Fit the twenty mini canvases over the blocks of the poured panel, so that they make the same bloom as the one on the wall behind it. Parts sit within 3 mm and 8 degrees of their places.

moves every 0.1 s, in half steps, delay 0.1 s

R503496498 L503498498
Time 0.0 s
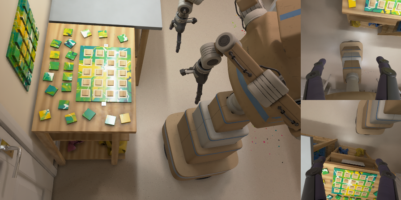C563 R570778476500600500519500402126t500426646i500574647e597683516 L581753392500600500481500598126t500575646i500426647e617673349

R503502498e501496493 L503504498
R502518499e503492480 L503518498e498522504
R503532498e504498475 L503532498e497536502
R503538498e504510475 L503540498e497542502
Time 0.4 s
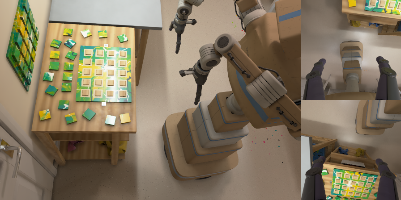C563 R570782476501600500519500402126t500426646i500574647e597682514 L581756392500600500481500598126t500575646i500426647e617675349

R502536499e504516479 L503538498e499542503
R502524499e506514485 L503524498e501532502
Re503502489
hold
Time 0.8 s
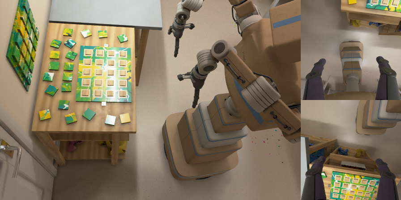C563 R570789476501600500519500402126t500426646i500574647e599685510 L581763392500600500481500598126t500575646i500426647e616683349

hold
hold
hold
B500500501
R503496498 B503499506
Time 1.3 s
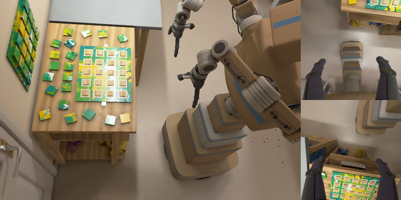C563 R570789476501600500519500402126t500426646i500574647e599684509 L581763392500600500481500598126t500575646i500426647e616683349

B507497515
B512495525
B516494536
B521493545
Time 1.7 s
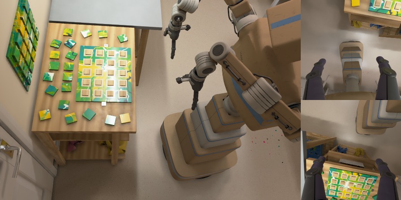C563 R563788471500600500525500403126t500426646i500574647e592684507 L579763388500600500476500597126t500575646i500426647e616684348

B524491551
B528490560
B530490565
B534489573
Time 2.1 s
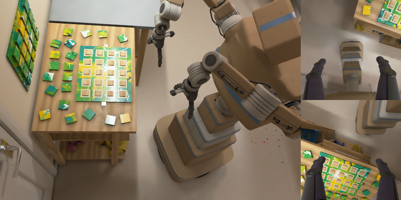C563 R543788455501600500540500408126t500426646i500574647e567684496 L572763376500600500460500592126t500575646i500426647e615684342

B536488576
B538487580
B538487581
B538488582
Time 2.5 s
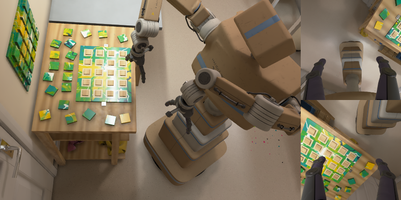C563 R516789422501600500562500422126t500426646i500574647e526684465 L565763353500600500438500578126t500575646i500426647e616683331

B538488581
B537488579
B536488576
B533489570
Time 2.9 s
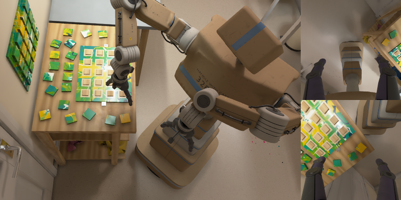C563 R502788392500600500577500437126t500426646i500574647e505684440 L564763334500600500423500564126t500575646i500426647e618683324

B531490566
B528490561
B524491552
B520493544
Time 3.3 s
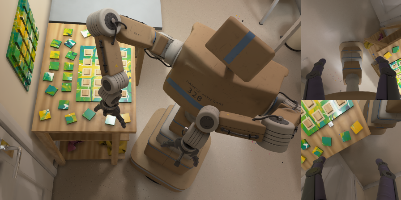C563 R494788362500600501588500453126t500426646i500574647e488684409 L566763317500600500412500548126t500575646i500426647e622683318

B516494535
B512495527
B508497517
hold
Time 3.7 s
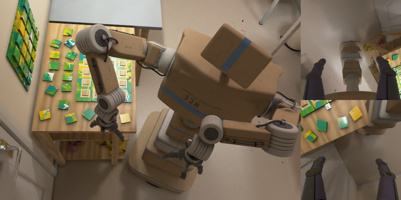C563 R493788346500600501592500462126t500426646i500574647e481684388 L569763309500600500408500538126t500575646i500426647e624683314

hold
hold
hold
hold
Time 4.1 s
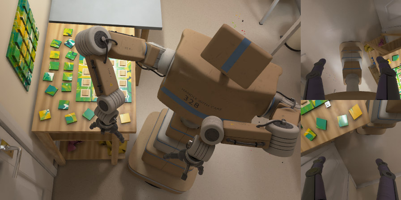C563 R493788346500600500592500462126t500426646i500574647e481684388 L569763309500600500408500538126t500575646i500426647e624683314

R495508512500502500500t500505500i500494500e485516506
R486518528500504500500t500512500i500488500e471532521
R471536551500506500500t500511500i500489500e461542536
R459552569500508500500t500509499i500490499
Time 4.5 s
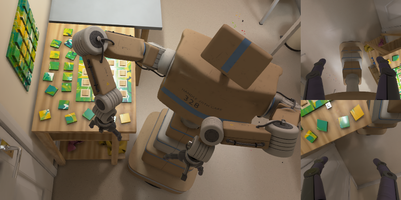C563 R490792349501600500592500460113t500435646i500564647e477687391 L569763309500600500408500538126t500575646i500426647e624683314

R452562582499510503500t500507500i500489500
R448568587499510503500t500506500i500489500
R448568587501510502500t500506500i500488500
R448566587501512502500t500507500i500489500
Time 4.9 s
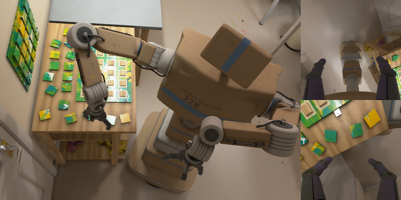C563 R478808369501600500588499453088t500445646i500550647e467702409 L569763309500600500408500538126t500575646i500426647e624683314

R450564586501512502500t500507500i500489500
R455558578501510502500t500508500i500495500e495560576
R468542557499506503500t500508500i500495500e502536547
R481526536499504503500t500508500i500495500
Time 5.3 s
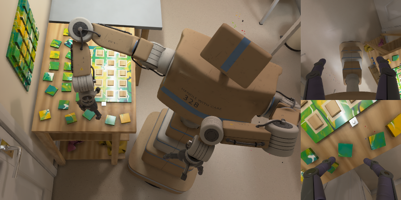C563 R469820384501600500585499447071t500453646i500541647e465713423 L569763309500600500408500538126t500575646i500426647e624683314

R489522518t500508500i500496500
R497526506t500499500i500495500
R501516502t500503499i500490498
R502502503t500503500i500497500
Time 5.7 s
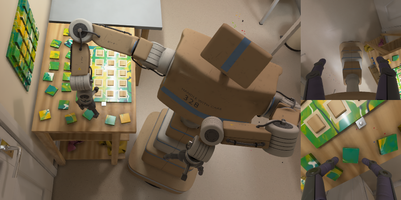C563 R466826386500600500584500446058t500459646i500533646e465719427 L569763309500600500408500538126t500575646i500426647e624683314

Rt500509499i500493499
Rt500502500i500505500
Ri500505500
hold
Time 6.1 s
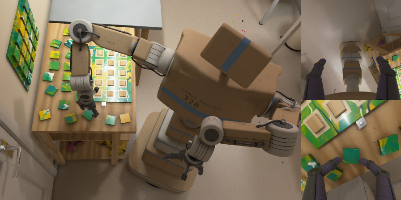C563 R467826387500600500584500446050t500465646i500532646e465719427 L569763309500600500408500538126t500575646i500426647e624683314

R504494502
R504492502
hold
hold
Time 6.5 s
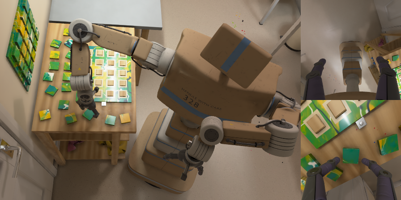C563 R467826387500600500584500446055t500464646i500536646e465718427 L569763309500600500408500538126t500575646i500426647e624683314

hold
R504508502
R502520503
R502524503500502500500
R504520502
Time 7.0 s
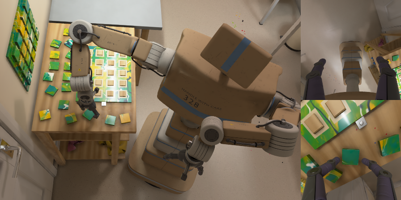C563 R467828387500600500584500446055t500464646i500536646e465721427 L569763309500600500408500538126t500575646i500426647e624683314

R504512502
R503506501
hold
hold
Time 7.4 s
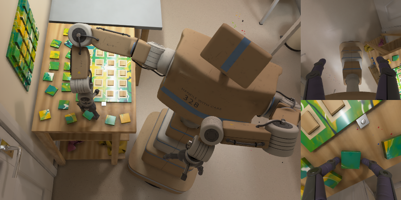C563 R467832387500600500584500445055t500464646i500536646e464723425 L569763309500600500408500538126t500575646i500426647e624683314

hold
Rt500512500i500488500
hold
Rt500507500i500493500
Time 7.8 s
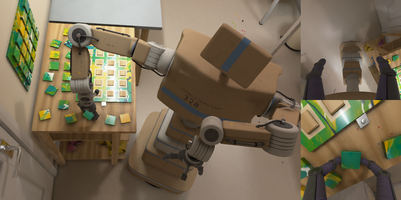C563 R467832387500600500584500445046t500469646i500532647e464723425 L569763309500600500408500538126t500575646i500426647e624683314

Rt500501499i500495499
Rt500505498i500488497
Rt500509497i500483495
Rt500510497i500485496
Rt500513497i500483496
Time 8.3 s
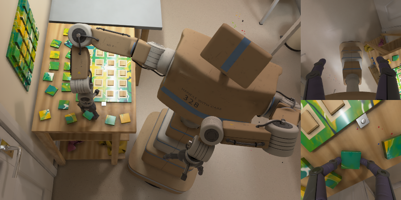C563 R467832387500600500584500445045t500469646i500530646e464723425 L569763309500600500408500538126t500575646i500426647e624683314

Ri500484496
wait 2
R501478502
R502462503500498500500e505492518 Le493502504
R501456511500486500500e506466510
R499456523501472502500
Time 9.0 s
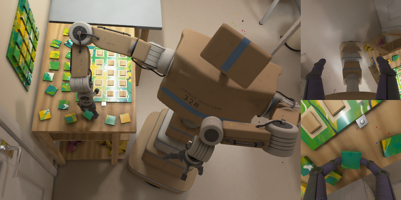C563 R467828387500600500585500447045t500469646i500530646e465720428 L569763309500600500408500538126t500575646i500426647e624683314

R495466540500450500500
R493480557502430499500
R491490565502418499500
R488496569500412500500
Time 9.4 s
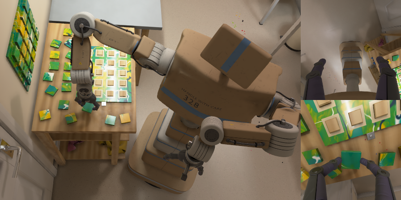C563 R465822394500600500598500479045t500469646i500530646e467708427 L569763309500600500408500538126t500575646i500426647e624684314

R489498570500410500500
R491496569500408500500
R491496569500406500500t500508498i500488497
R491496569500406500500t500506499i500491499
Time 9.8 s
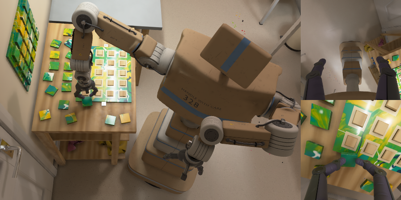C563 R463822409500600500590500543020t500480643i500517643e470700428 L569763309500600500408500538126t500575646i500426647e624684314

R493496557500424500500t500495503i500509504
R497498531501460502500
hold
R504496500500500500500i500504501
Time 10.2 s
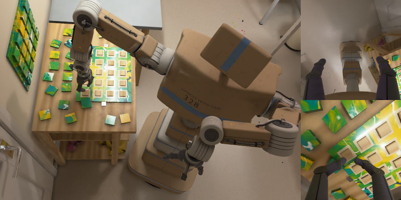C563 R460822420500600500557500582026t500478646i500521646e472697429 L569763309500600500408500538126t500575646i500426647e624684314

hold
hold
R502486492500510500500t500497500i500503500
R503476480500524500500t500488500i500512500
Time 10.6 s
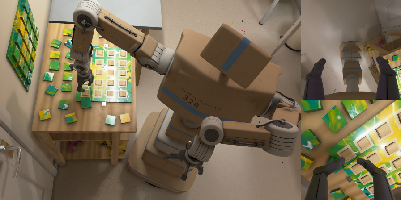C563 R461822420500600500557500582029t500477646i500523646e472697429 L569763309500600500408500538126t500575646i500426647e624684314

R505480460500544500500
R506490446500562500500
R505496440498570501500
R504498442498570501500
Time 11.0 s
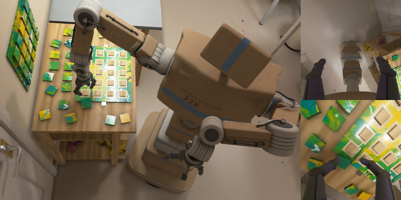C563 R461819412500600500579500562051t500466646i500533646e472696428 L569763309500600500408500538126t500575646i500426647e624684314

R505500456500554500500
R505504472500534500500
R504506486
R502504496500504500500
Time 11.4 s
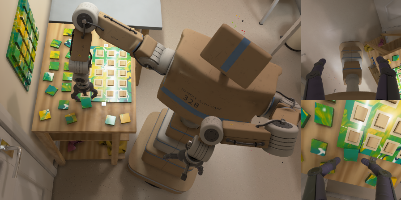C563 R462820402500600500597500525053t500465646i500535646e470701428 L569763309500600500408500538126t500575646i500426647e624684314

R502500503
R504498502
hold
hold
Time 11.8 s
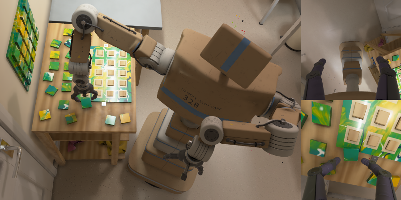C563 R462821402500600500597500525053t500465646i500535646e469701427 L569763309500600500408500538126t500575646i500426647e624684314

R503508498512500500500t500498500i500501500
R503518494523498501500e476552470
R504522491529498502500t500499500
R505520493527500503500
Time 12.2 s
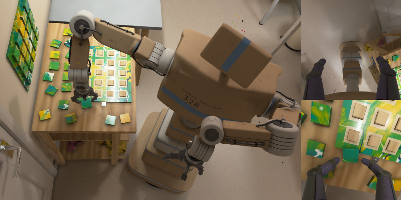C563 R462824401500599511597497525055t500464646i500535646e467706425 L569763309500600500408500538126t500575646i500426647e624684314

R504518500517500502500
R503518505
R503516505
R502514503
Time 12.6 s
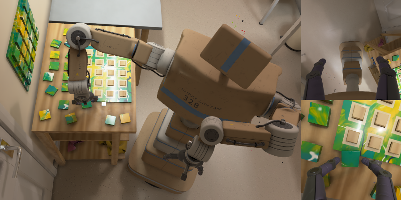C563 R462829401499598522597495525055t500464646i500535646e464716419 L569763309500600500408500538126t500575646i500426647e624684314

R501508502
R501502502
R503500501
hold
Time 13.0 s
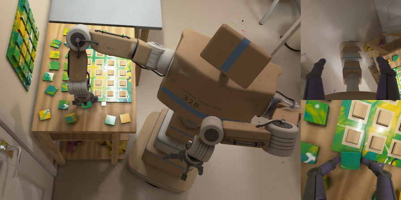C563 R462831401499598521597495525055t500464646i500535646e464717418 L569763309500600500408500538126t500575646i500426647e624684314

R503496501
hold
Rt500506500i500495500
Rt500512500i500488500
Rt500511500
Rt500502499i500495499
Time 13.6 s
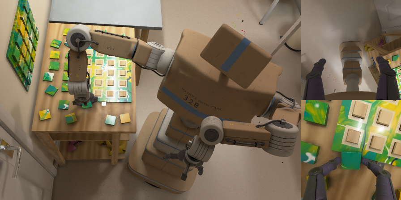C563 R462831401499598521597495525046t500469646i500532647e464717418 L569763309500600500408500538126t500575646i500426647e624684314

Rt500505498i500489497
Rt500510497i500483495
Ri500485496
Rt500513497i500484496
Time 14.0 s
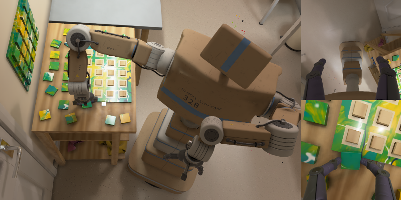C563 R462831401499598521597495525045t500469646i500530646e464717418 L569763309500600500408500538126t500575646i500426647e624684314

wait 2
R504480502
R502462503
R501456511498490501500
R501460522497476499500
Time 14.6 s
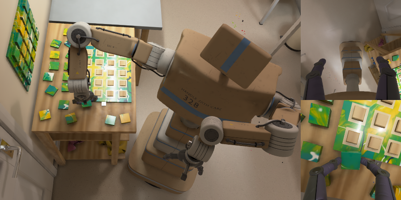C563 R462826401499598521596496526045t500469646i500530646e464715420 L569763309500600500408500538126t500575646i500426647e624684314

R499472539495454498500
R497486557492434498500
R497496568490424494500
R496498574489418493500
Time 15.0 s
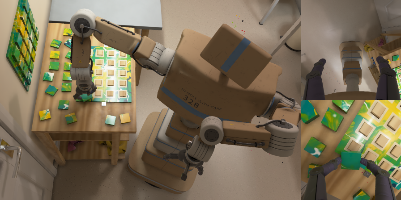C563 R461822410494599514580497561045t500469646i500530646e468706426 L569763309500600500408500538126t500575646i500426647e624684314

R495496572491416492500
R495496572491416492500
R494496567492420491500
R494498563495426491500
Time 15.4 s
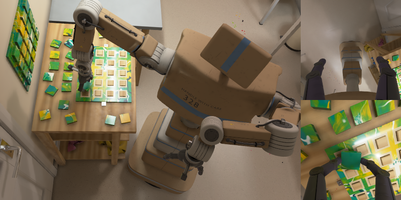C563 R459822425495600503531499595045t500469646i500530646e472697430 L569763309500600500408500538126t500575646i500426647e624684314

R497502548498444492500
R500508528499466494500
R501512513499482498500
R501510506
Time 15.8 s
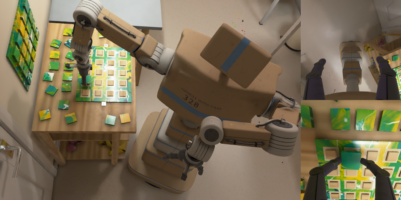C563 R458824433500600500494500600045t500469646i500530646e472699431 L569763309500600500408500538126t500575646i500426647e624684314

R503506501
R503500501
hold
hold
R502506499
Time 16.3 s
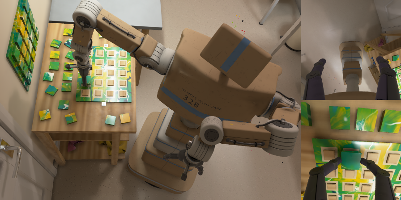C563 R458825433500600500494500600045t500469646i500530646e471700432 L569763309500600500408500538126t500575646i500426647e624684314

R502514499
R500516500
R503514501
R503508501
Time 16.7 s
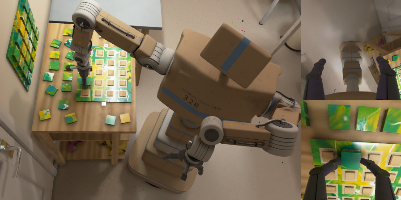C563 R458829433500600500494500600045t500469646i500530646e470703432 L569763309500600500408500538126t500575646i500426647e624684314

R503504501
hold
R503498501
hold
